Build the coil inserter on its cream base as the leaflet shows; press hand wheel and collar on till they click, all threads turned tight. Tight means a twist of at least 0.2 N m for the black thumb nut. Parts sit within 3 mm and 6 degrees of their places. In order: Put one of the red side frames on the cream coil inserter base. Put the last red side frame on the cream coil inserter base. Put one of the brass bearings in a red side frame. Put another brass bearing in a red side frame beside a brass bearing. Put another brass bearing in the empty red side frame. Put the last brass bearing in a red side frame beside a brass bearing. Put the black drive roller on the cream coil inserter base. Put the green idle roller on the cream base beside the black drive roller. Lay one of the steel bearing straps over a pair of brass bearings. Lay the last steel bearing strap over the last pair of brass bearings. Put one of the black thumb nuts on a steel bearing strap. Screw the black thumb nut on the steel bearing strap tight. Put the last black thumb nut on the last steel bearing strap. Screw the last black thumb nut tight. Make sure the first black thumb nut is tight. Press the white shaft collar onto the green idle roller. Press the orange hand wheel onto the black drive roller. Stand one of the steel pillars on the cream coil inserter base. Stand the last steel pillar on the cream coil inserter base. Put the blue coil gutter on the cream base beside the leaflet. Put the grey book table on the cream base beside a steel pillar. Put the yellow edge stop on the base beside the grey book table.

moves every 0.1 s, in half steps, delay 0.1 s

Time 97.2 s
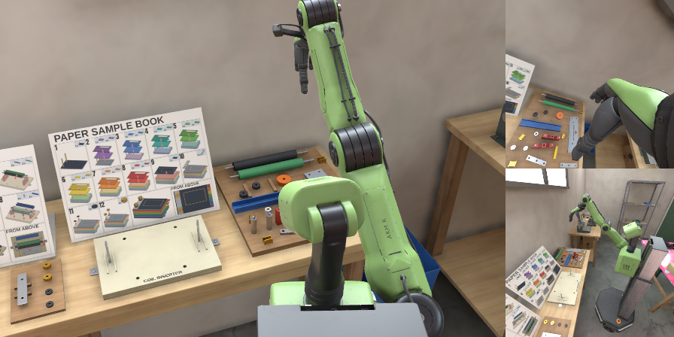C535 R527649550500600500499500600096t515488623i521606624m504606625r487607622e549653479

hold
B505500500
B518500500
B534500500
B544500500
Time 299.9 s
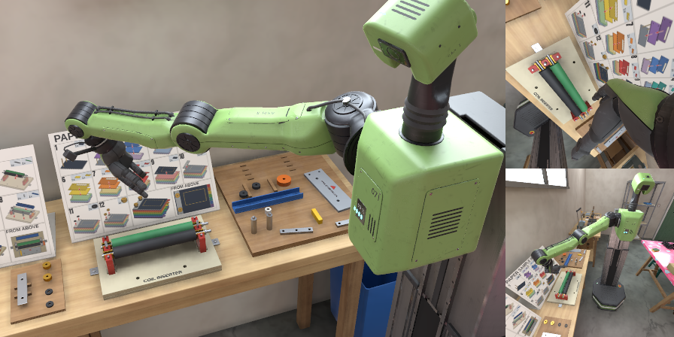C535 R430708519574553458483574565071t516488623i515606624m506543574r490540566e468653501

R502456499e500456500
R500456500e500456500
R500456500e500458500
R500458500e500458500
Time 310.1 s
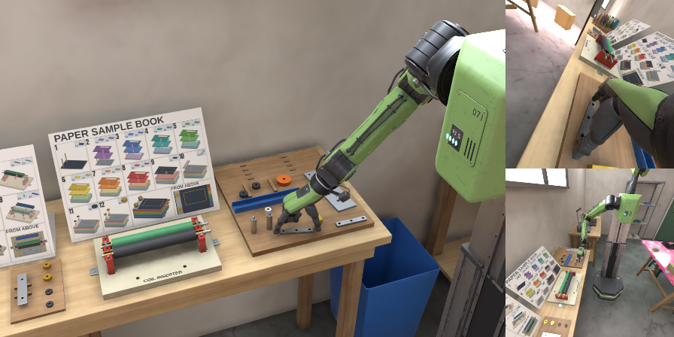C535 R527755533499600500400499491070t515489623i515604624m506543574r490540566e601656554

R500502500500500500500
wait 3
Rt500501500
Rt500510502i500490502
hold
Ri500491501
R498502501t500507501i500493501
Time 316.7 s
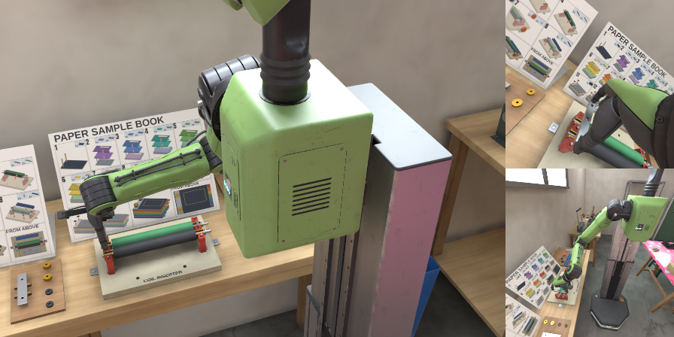C535 R404729505499600504469496595060t515495625i515595625m506546562r490543555e482673508

R503512501498498496500 B501500500
R497526499497498495500
R495528498497498495500
R497520499
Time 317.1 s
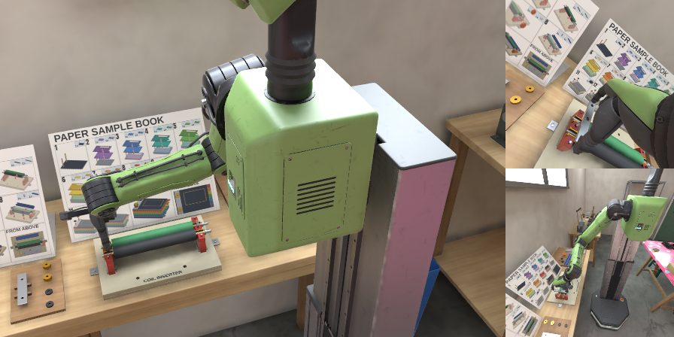C535 R405732505501600503468498595060t515495625i515595625m506546562r490543555e482674507

R502510499
hold
R500498500500500500500
R499500498
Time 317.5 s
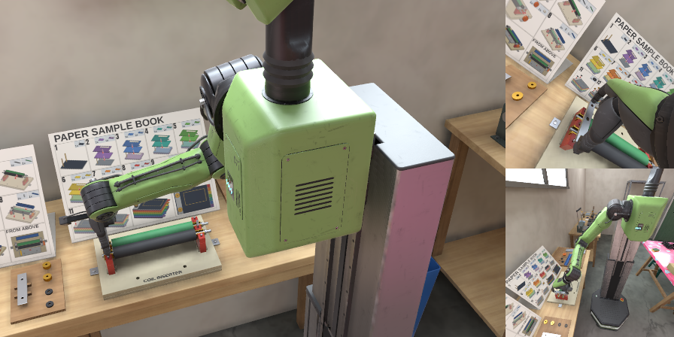C535 R405735505502600501468499595060t515495625i515595625m506546562r490543555e482675506

hold
hold
hold
hold
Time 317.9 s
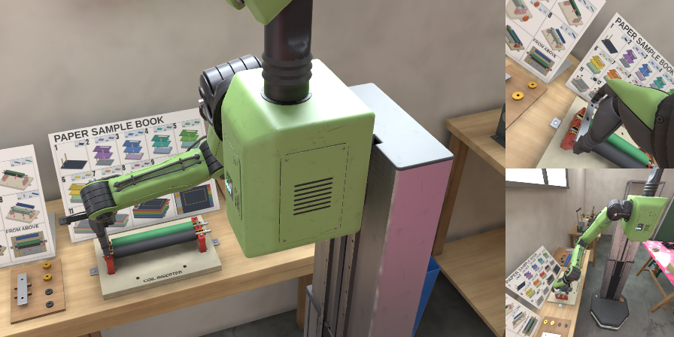C535 R405735505502600502468499595060t515495625i515595625m506546562r490543555e482675506

hold
Rt499511501
R502500499
R502502499
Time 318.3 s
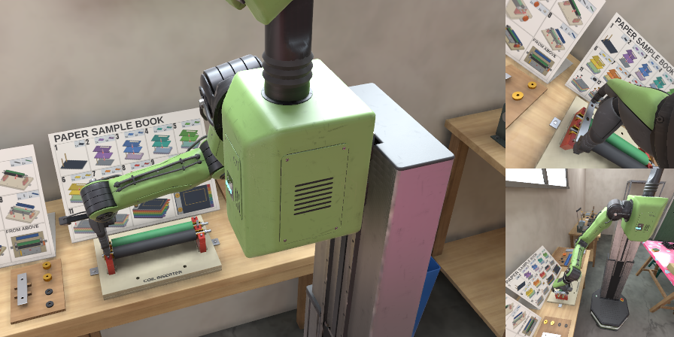C535 R405735505502600502468499595060t515495624i515595625m506546562r490543555e482675506

R502506499499500498500
R499508498
R499508498
R500506500
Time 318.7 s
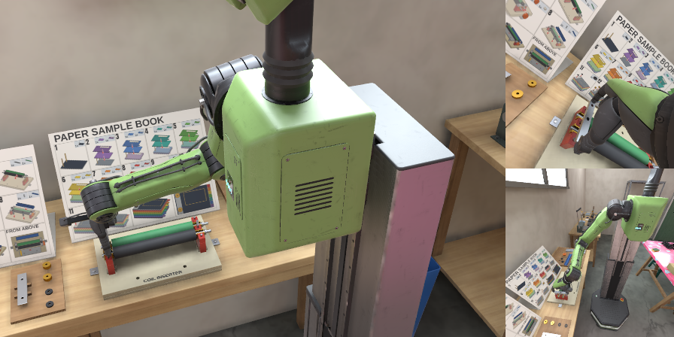C535 R405736505503600501468500595060t514495624i515595625m506546562r490543555e482675505

hold
hold
hold
R499492498
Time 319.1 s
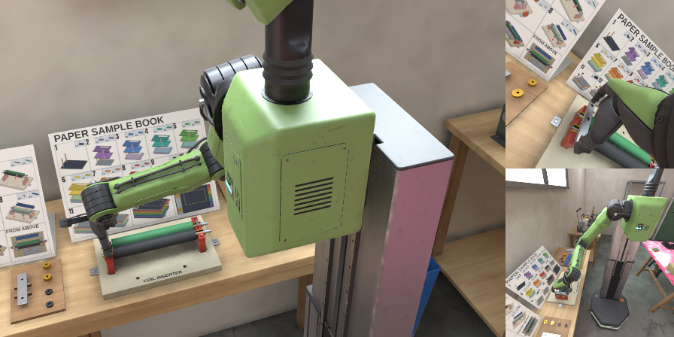C535 R405737505503600501468500595060t514495624i515595625m506546562r490543555e482675505

R501484497501502502500
hold
R502494499
R500498500
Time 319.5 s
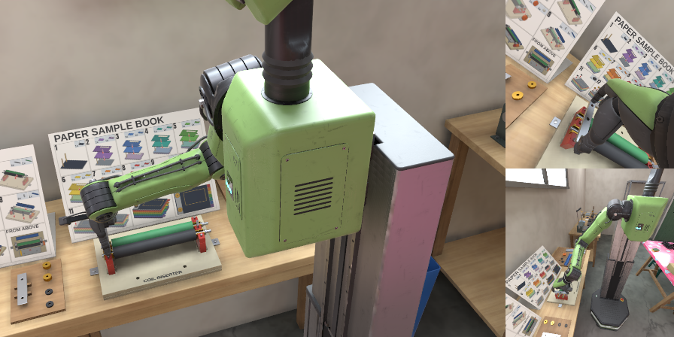C535 R405735505503600501469500595060t514495624i515595625m506546562r490543555e482675505

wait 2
Rt501511502
hold
R497498499
hold
R500500500
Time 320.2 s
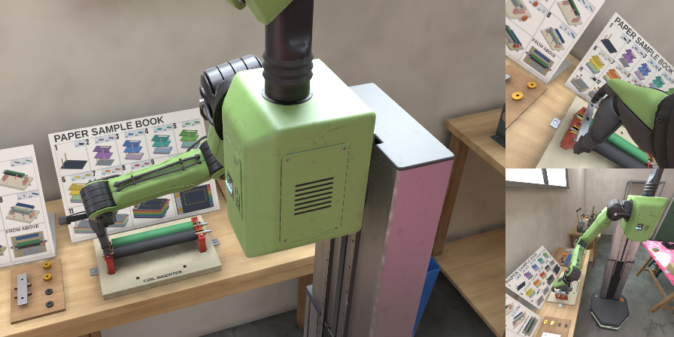C535 R405735505502600501469499595060t515495624i515595625m506546562r490543555e481675505

hold
hold
R500502500
R500516500e500518500
R499530498e500532500
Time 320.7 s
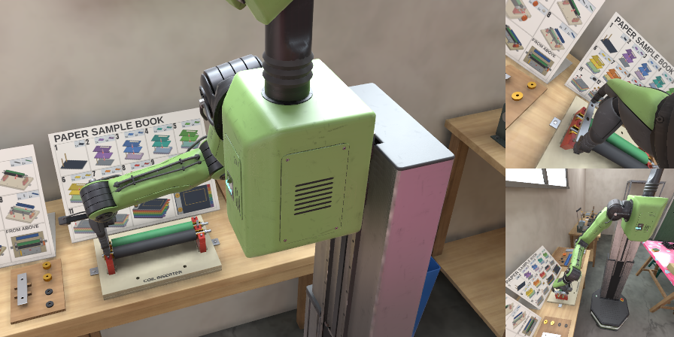C535 R405735505503600501469500595060t515495624i515595625m506546562r490543556e481675505

R501536497e500540500
R499526498e498530501
Re498516501
R500500500
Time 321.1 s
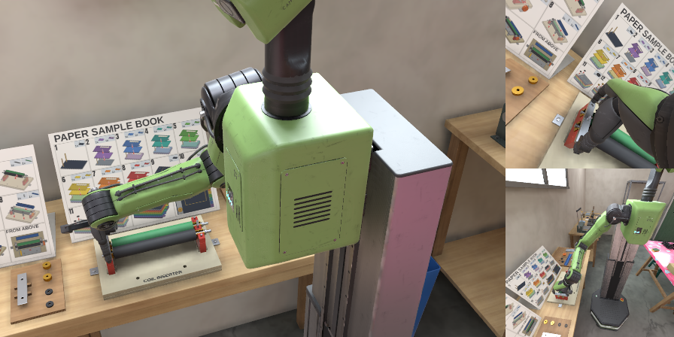C535 R405741505503600501469500595060t515495624i515595625m506546562r490543556e481681505

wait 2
Rt501509501i500491501
Rt500504501i500496501
Rt500499500i500501500
Rt500498500i500502500
Rt500498500i500503500
Rt500497499i500503500
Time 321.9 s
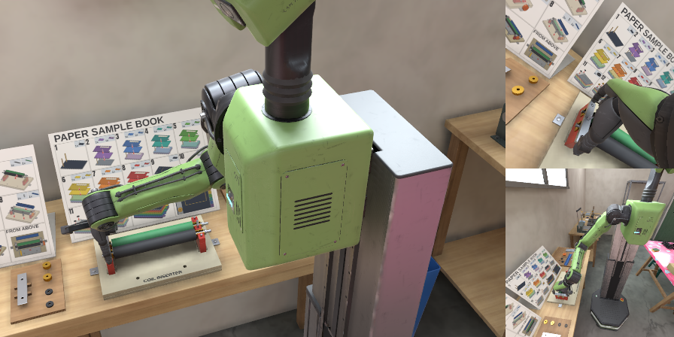C535 R405741505503600501469500595063t515493624i515597625m506546562r490543555e481682505

Rt500497499i500505499m500499504r500498503
R500500500t500499500m500498507r500499505
Rm500498507r500499505
Rm500499507r500499506
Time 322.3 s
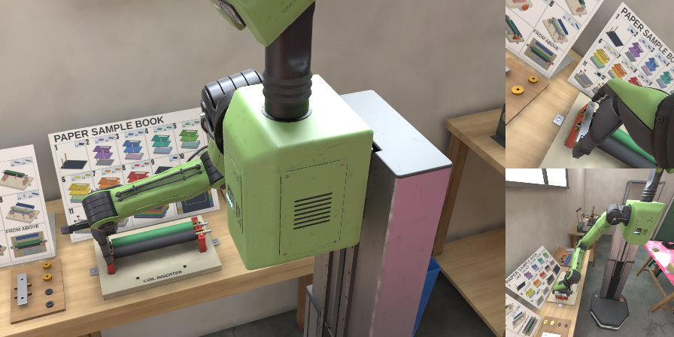C535 R405741505503600501469500595068t515490624i515603624m506544566r490542558e481682505

Rr500499505
Rr500499504
Rm500500501
Rm500500501
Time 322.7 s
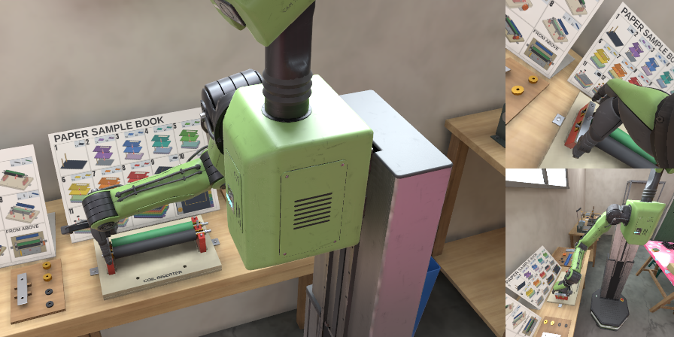C535 R405741505503600501469500595067t515491624i515603624m506543573r490541565e481682505

hold
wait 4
R501482502504498500500
R502458504507496501500
R503444516513482500500
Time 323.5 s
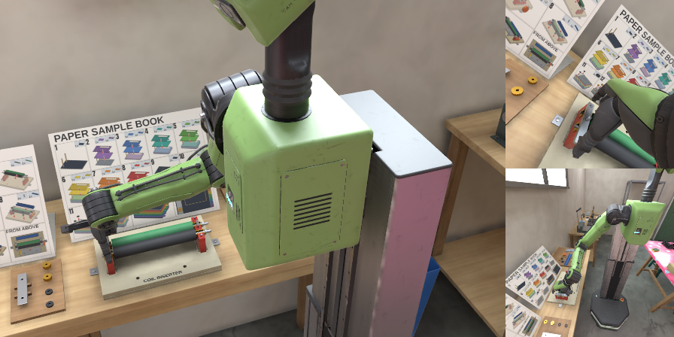C535 R405739505502600503468498595067t515491624i515603624m506543574r490540566e481681506

R508444530520464499500
R512458534521450497500
R513476527518444496500
R514490515514444493500
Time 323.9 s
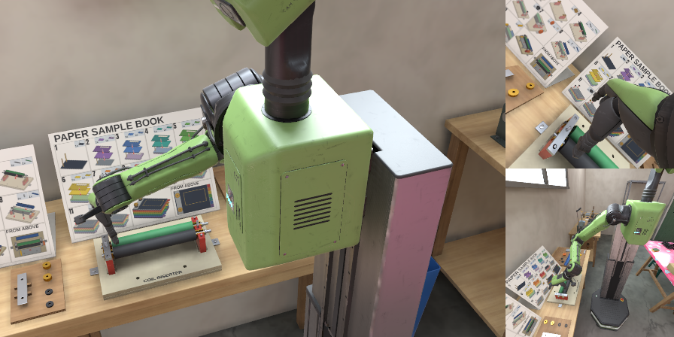C535 R407729511501599516444487582067t515491624i515603624m506543574r490540566e484672517

R515496504513442489500
R519500493511442486500
R524504484508442485500
R529508477506444484500
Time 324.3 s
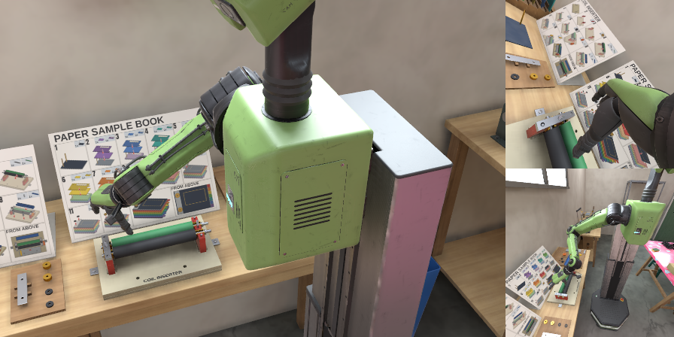C535 R410728512500597525415488551067t515491624i515603624m506543574r490540566e487657527

R533510471503444483500
R540512463500444482500
R546514458499442480500
R553514457499446479500e471440518
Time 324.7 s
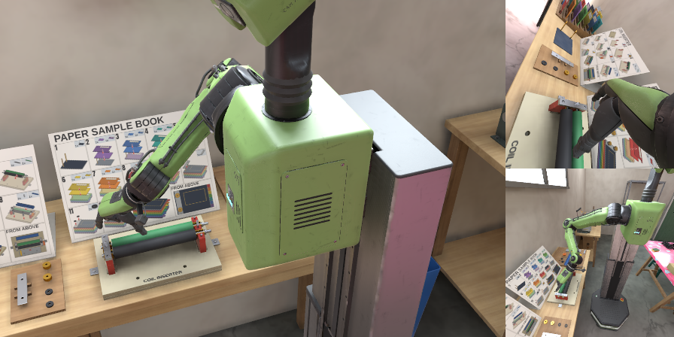C535 R417730506502596527401498512067t515491624i515603624m506543574r490540566e486644534

R554514461497452479500e467444514
R550512465496462482500e469452508
R542508471495470485500e473464504
R527504483496480491500e481476502
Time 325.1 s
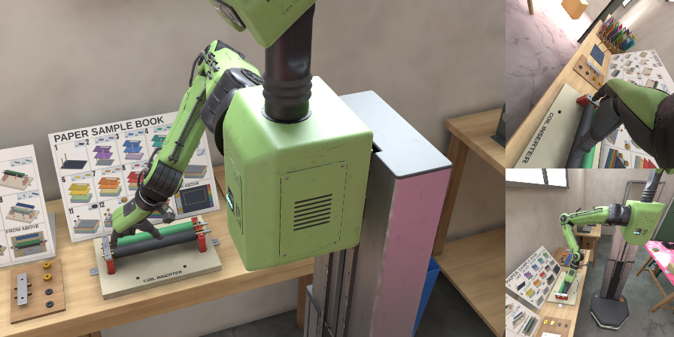C535 R427733498506596526403511480067t515491624i515603624m506543574r490540566e481635536

Re489486501
hold
R500500500
hold
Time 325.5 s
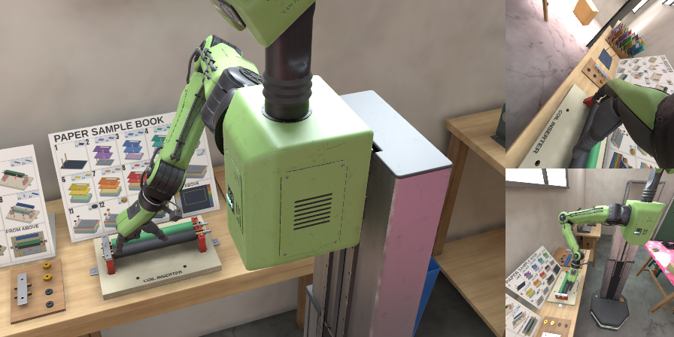C535 R430733496507596525405514473067t515491624i515603624m506543574r490540566e479632536

hold
hold
B497500500
B492500500
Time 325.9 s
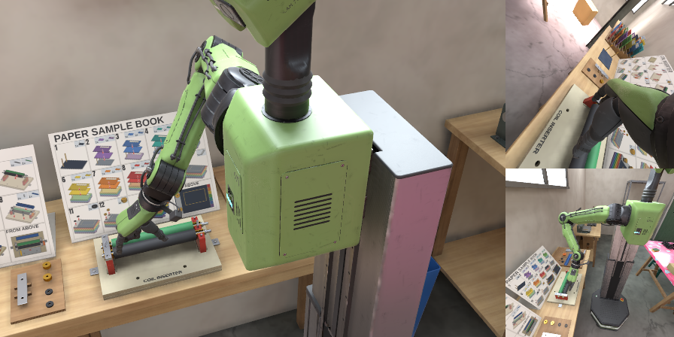C535 R430733496507596525405514474067t515491624i515603624m506543574r490540566e479632536

B484500500
R504498500500500500500 B476500500
B467500500
B460500500
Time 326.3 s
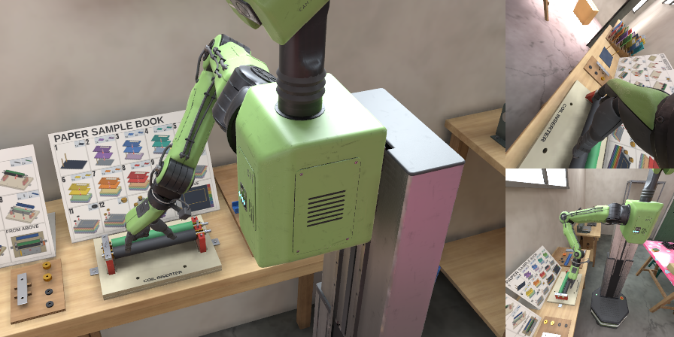C535 R437733498507596525405514474067t515491624i515603624m506543574r490540566e485632538

B454500499
B448500499
B443500499
B438500500
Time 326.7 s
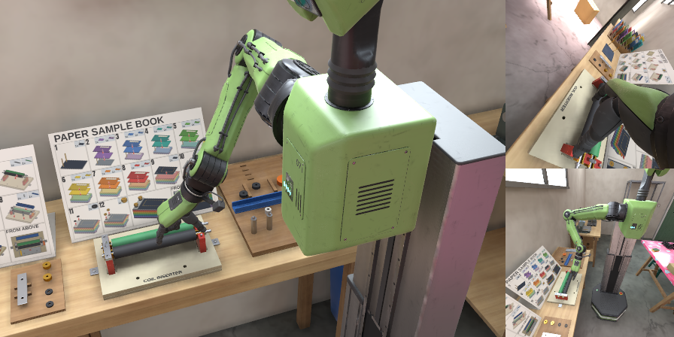C535 R456733505507596525405514474067t515491624i515603624m506543574r490540566e502632544

B433500500
B429500500
B427500499
B426500499
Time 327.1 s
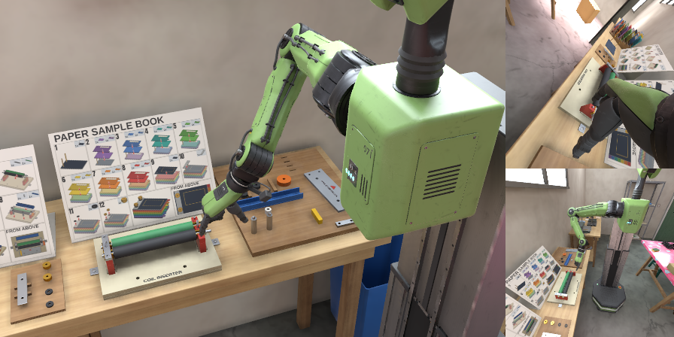C535 R482733514507596525404514474067t515491624i515603624m506543574r490540566e528632553

R500500500 B425500499
B425500500
B425500500
B426500500
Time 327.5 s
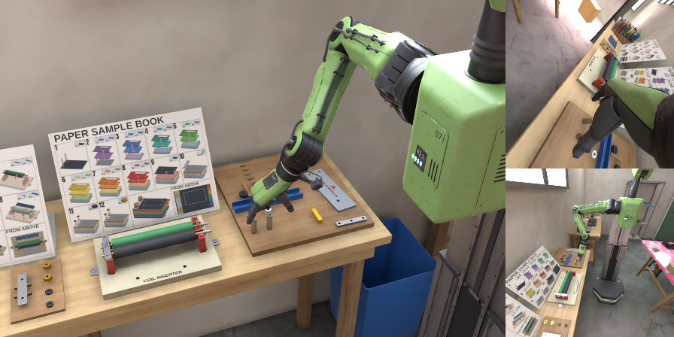C535 R508733523507596525404514474067t515491624i515603624m506543574r490540566e558632563

B429500499
B433500499
B437500499
B442500500
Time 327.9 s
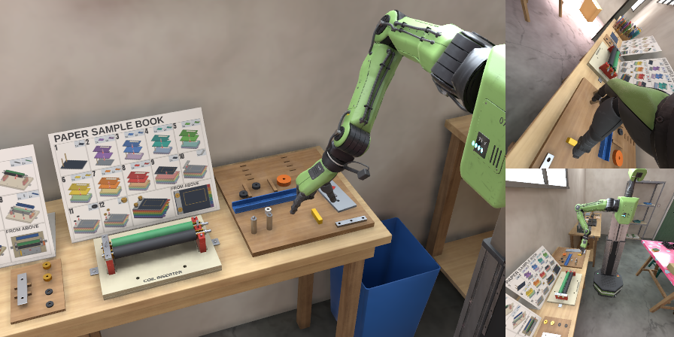C535 R540733533507596525404514474067t515491624i515603624m506543574r490540566e586632572

B448500500
B454500500
B460500499
B467500500
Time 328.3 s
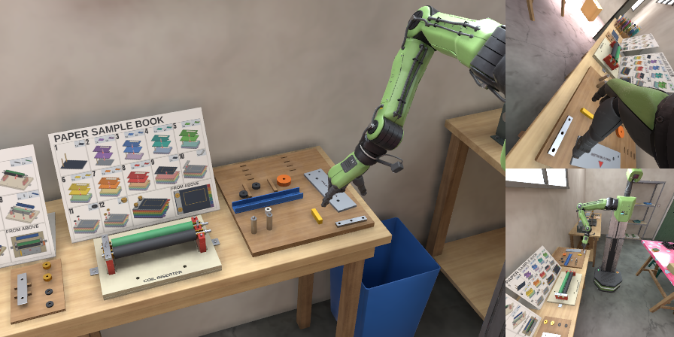C535 R560733540507596525404514474067t515491624i515603624m506543574r490540566e607632579

B475500500
B483500500
B490500500
hold
